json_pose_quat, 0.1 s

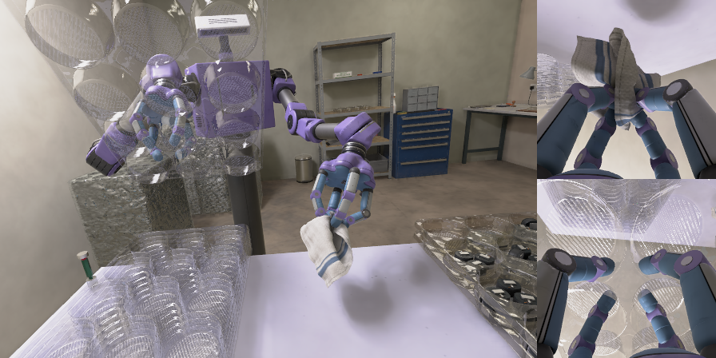R 569 -422 371, 69 -26 -67, 70 49 53, 49, tips 0 -33 177, 34 0 178, 1 35 178, -34 1 178. L 825 -145 173, 33 -70 -64, 59 68 -43, 8, tips 0 16 175, 9 0 171, 3 -12 173, -11 1 172. Camera 1240 -526 462, -84 46 -29, 51 85 -11
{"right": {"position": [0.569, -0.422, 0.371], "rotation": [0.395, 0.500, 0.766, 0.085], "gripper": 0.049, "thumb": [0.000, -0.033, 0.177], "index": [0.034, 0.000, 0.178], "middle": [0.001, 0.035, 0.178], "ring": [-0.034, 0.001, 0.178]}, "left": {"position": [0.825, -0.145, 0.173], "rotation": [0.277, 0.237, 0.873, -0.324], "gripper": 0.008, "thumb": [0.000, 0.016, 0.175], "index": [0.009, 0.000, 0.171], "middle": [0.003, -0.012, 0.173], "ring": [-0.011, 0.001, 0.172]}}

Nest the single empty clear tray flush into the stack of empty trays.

{"right": {"position": [0.569, -0.421, 0.372], "rotation": [0.398, 0.500, 0.764, 0.088], "gripper": 0.034, "thumb": [-0.001, -0.029, 0.176], "index": [0.022, 0.004, 0.173], "middle": [-0.002, 0.020, 0.171], "ring": [-0.020, 0.001, 0.172]}, "left": {"position": [0.820, -0.138, 0.151], "rotation": [0.269, 0.234, 0.880, -0.315], "gripper": 0.000, "thumb": [0.000, -0.005, 0.160], "index": [-0.016, 0.000, 0.152], "middle": [0.000, 0.017, 0.151], "ring": [0.017, 0.000, 0.151]}}
